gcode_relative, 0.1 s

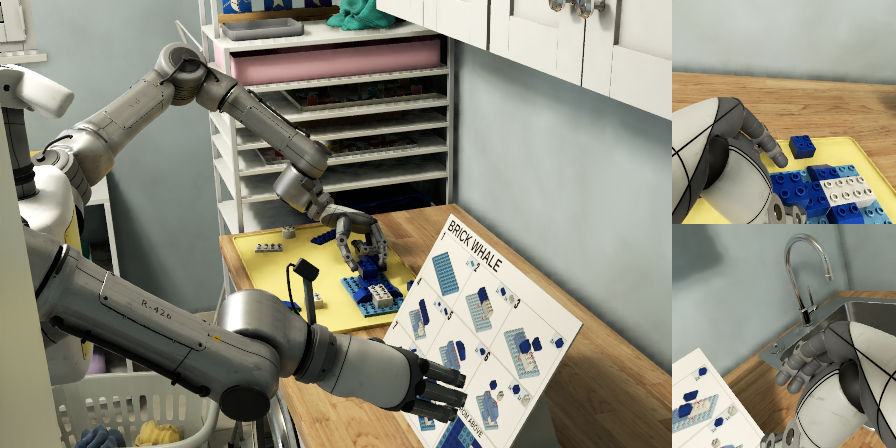R 537 -513 244, 67 47 -57, 57 -82 0, 49, tips 13 18 134, 25 83 135, 7 84 136, -11 84 131. L 681 238 59, 2 -70 -71, -100 -4 1, 27, tips 14 -21 134, 16 -80 136, 7 -47 80, -11 -43 71. Base. Camera 220 -1362 796, 22 90 -36, 97 -25 -4

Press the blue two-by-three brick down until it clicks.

T1 G91 G1 X-0.4 Y0.2 Z0.2 A0.0 B0.0 C0.0 S49.3
T2 G91 G1 X6.4 Y-0.2 Z4.1 A-0.1 B1.7 C0.0 S26.5
